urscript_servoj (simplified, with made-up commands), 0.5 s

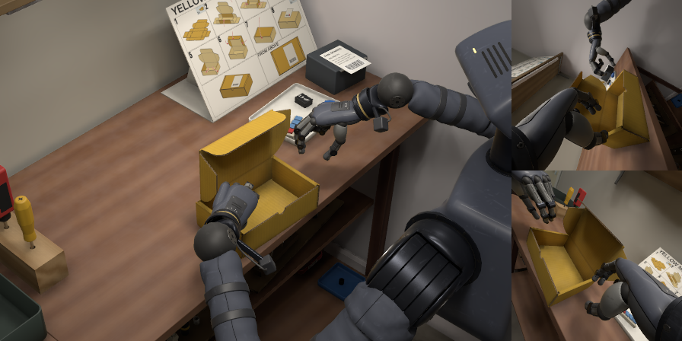R joints 27 49 -29 119 51 -58 13, 531 -175 115, 21 19 -96, 82 51 28, 41, tips 15 19 124, 24 74 125, 6 74 125, -10 40 66, -21 39 60. L joints 20 34 -23 113 74 -50 -57, 526 85 115, 51 -36 -78, -11 87 -48, 41, tips 15 -19 125, 23 -75 125, 6 -75 125, -10 -40 66, -21 -39 59. Torso joints 665. Base. Camera -269 970 1227, 49 -58 -64, -76 -65 1
right: servoj([0.4708, 0.8475, -0.5006, 2.0759, 0.8924, -1.0129, 0.2269])
right: rq_move(147)
right: set_thumb([0.015, 0.019, 0.124])
right: set_index([0.024, 0.074, 0.125])
right: set_middle([0.006, 0.074, 0.125])
right: set_ring([-0.010, 0.040, 0.066])
right: set_little([-0.021, 0.039, 0.060])
left: servoj([0.3460, 0.5913, -0.3949, 1.9735, 1.2982, -0.8778, -0.9886])
left: rq_move(147)
left: set_thumb([0.015, -0.019, 0.125])
left: set_index([0.023, -0.075, 0.125])
left: set_middle([0.006, -0.075, 0.125])
left: set_ring([-0.010, -0.040, 0.066])
left: set_little([-0.021, -0.039, 0.059])
set_torso([0.665])
set_base([0.000, 0.000, 0.0000])

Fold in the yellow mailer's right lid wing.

right: servoj([0.3317, 0.7654, -0.3515, 2.0653, 0.6465, -0.9175, 0.5154])
right: rq_move(148)
right: set_thumb([0.016, 0.018, 0.124])
right: set_little([-0.022, 0.039, 0.059])
left: servoj([0.5304, 0.4374, -0.6321, 1.8786, 1.0766, -0.9918, -0.9535])
left: rq_move(148)
left: set_thumb([0.015, -0.019, 0.124])
left: set_index([0.023, -0.074, 0.125])
left: set_middle([0.006, -0.074, 0.125])
set_base([0.000, 0.000, -0.0001])
